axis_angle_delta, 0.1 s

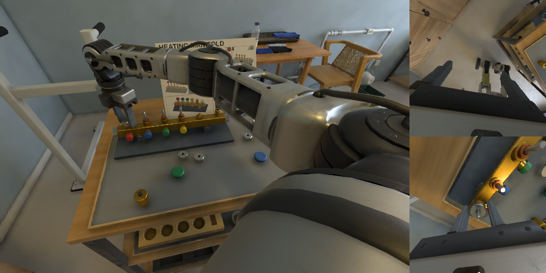R 599 -216 909, 0 0 -100, -97 -23 0, 40. L 364 275 1073, 0 0 -100, 0 -100 0, 110. Base. Head -47 43. Camera 97 -60 1269, 50 -53 -69, -73 -69 0

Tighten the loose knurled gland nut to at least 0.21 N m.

right position: 0.0 0.0 0.1; rotation: 0.00 0.00 1.00 29.0
left position: 0.0 0.0 0.0
